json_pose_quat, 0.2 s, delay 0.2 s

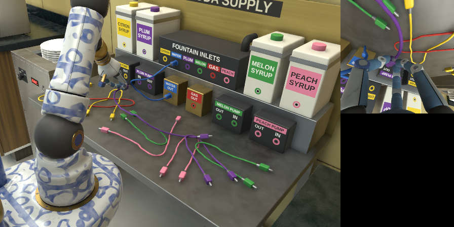R 517 335 114, 51 3 -86, 0 100 4, 8, tips 0 -26 146, 2 2 146, -7 2 149. Base. Camera -226 -591 648, 66 57 -49, 67 -74 4
{"arm": {"position": [0.517, 0.335, 0.114], "rotation": [0.264, 0.005, 0.964, 0.019], "gripper": 0.008, "thumb": [0.000, -0.026, 0.146], "index": [0.002, 0.002, 0.146], "middle": [-0.007, 0.002, 0.149]}, "base": [0.000, 0.000, 0.000]}

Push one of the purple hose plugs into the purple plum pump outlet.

{"arm": {"position": [0.604, 0.356, 0.050], "rotation": [0.268, 0.007, 0.963, 0.023], "gripper": 0.032, "thumb": [0.000, 0.002, 0.131], "index": [-0.030, -0.017, 0.114], "middle": [0.032, -0.019, 0.111]}}
